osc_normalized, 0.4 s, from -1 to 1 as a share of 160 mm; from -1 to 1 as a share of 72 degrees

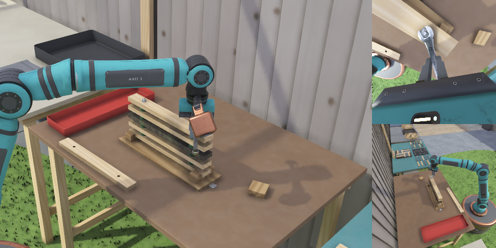R 584 -543 209, 0 0 -100, 53 -85 0, 13. Camera -588 -1221 1052, 73 45 -51, 54 -84 3

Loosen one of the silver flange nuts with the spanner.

[0.073, -0.076, -0.002, -0.004, 0.000, 0.213, 0.89]
